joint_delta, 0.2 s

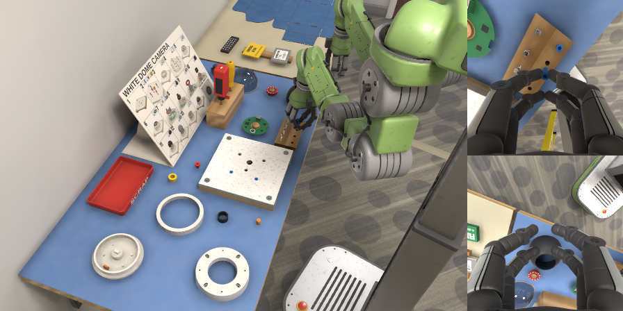R joints 31 -11 42 86 108 161 -52, 404 -388 130, 0 1 -100, -64 77 1, 17, tips 18 -17 147, 18 17 146, -18 16 146, -18 -16 146. L joints -46 -8 69 30 36 -111 130, 394 -127 68, 0 0 -100, -67 -74 0, 4, tips 18 10 146, 18 -10 147, -18 -7 146, -18 7 146. Torso joints 829. Base. Camera -27 900 1042, 38 -57 -72, -82 -57 2

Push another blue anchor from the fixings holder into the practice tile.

R499499501501499500500501i500500500m500500500r500500500 L534416590533533438499496t500498499i500505498m500501499r500499499 B500500500
